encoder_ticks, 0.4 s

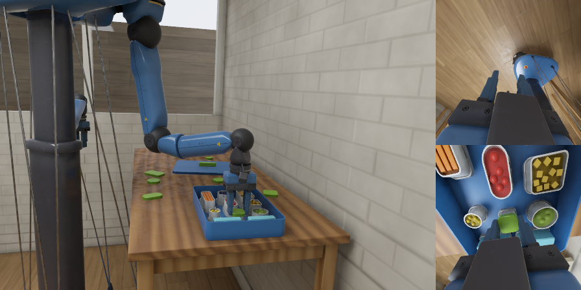R joints 92 4 99 0 -102 -130, 68 -594 50, 0 0 -100, 62 -78 0, 41. L joints 36 -5 119 0 -114 -36, 329 399 108, 0 0 -100, 0 -100 0, 42. Torso joints 787. Base. Camera -833 -949 434, 89 43 -18, 44 -90 4
3093,2090,3172,2049,882,563,41,2461,1990,3400,2047,751,1633,42,787,0,0,2048

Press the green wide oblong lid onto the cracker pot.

3083,2086,3197,2048,860,568,56,2461,1990,3400,2047,751,1633,42,788,0,0,2048
